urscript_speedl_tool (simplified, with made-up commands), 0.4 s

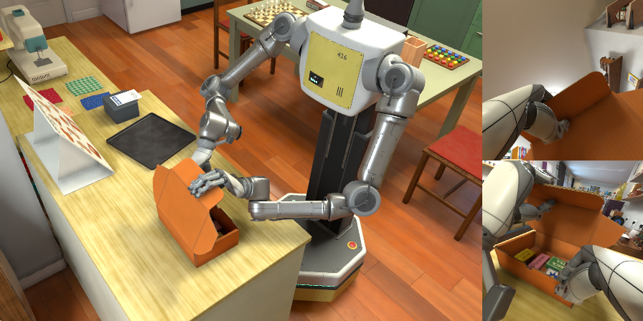R -85 1031 979, 23 91 -34, -72 -7 -69, 0, tips 18 44 134, 24 59 136, 6 58 134, -12 47 60. L -100 893 844, -83 13 -53, 10 99 8, 0, tips 19 -52 130, 25 -69 136, 6 -68 136, -12 -69 133. Camera 1096, 3 67 74, 100 -4 0

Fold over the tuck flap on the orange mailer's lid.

right: speedl(in_tool([0.001, -0.001, -0.001, 0.00, 0.00, 0.00]), a=5)
right: rq_move(255)
right: set_thumb([-0.003, 0.001, -0.002])
right: set_index([0.000, 0.000, 0.000])
right: set_middle([0.002, 0.002, 0.002])
right: set_ring([0.000, 0.000, 0.000])
left: speedl(in_tool([0.007, -0.031, -0.030, -0.23, 0.25, 0.00]), a=5)
left: rq_move(251)
left: set_thumb([0.000, 0.003, 0.000])
left: set_index([0.001, -0.003, -0.002])
left: set_middle([0.000, -0.001, 0.000])
left: set_ring([0.002, -0.004, 0.000])
